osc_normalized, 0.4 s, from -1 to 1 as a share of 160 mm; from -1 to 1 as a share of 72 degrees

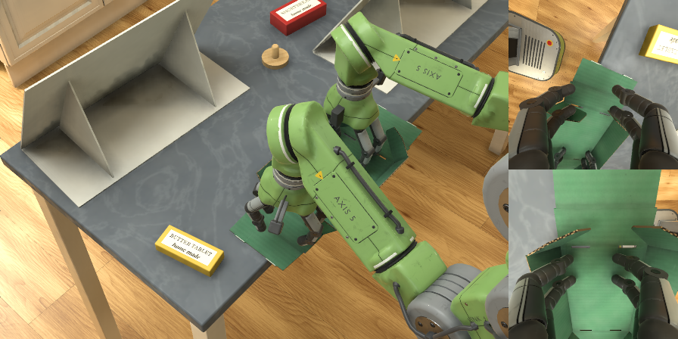R 480 -75 17, 0 0 -100, -100 0 0, 56, tips 19 -36 146, 18 36 146, -18 37 147, -18 -36 147. L 443 148 53, 11 -3 -99, 93 37 9, 53, tips 18 35 147, 18 -34 146, -18 -36 147, -18 35 147. Base. Camera 32 656 1008, 43 -46 -78, -75 -66 -3

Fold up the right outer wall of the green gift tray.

[0.000, 0.000, 0.000, 0.000, 0.000, 0.000, 0.02, 0.000, 0.000, 0.000, 0.000, 0.000, 0.000, 0.000, -0.006, 0.005, 0.000, 0.006, -0.004, -0.161, 0.184, -0.025, -0.048, 0.053, 0.204, 0.15, 0.000, 0.000, 0.000, 0.000, 0.000, 0.000, 0.000, 0.000, 0.000, 0.000, 0.000, 0.000, 0.000, 0.000, 0.000]
